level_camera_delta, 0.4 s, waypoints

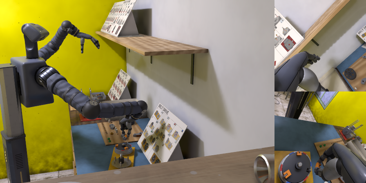R -76 700 1637, 1 100 5, -80 -2 60, 4, tips 15 33 125, 16 60 126, 7 44 64, -10 42 58, -22 41 52. L -332 236 2053, 23 97 10, -96 24 -12, 96, tips 15 12 123, 21 -106 124, 4 -106 125, -13 -107 122, -28 -104 102. Camera 1609, 0 26 97, 100 1 0

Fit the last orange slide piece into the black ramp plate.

R502522488499490501496t500509498i501491497m500500500r500500500l500500500 L500500500
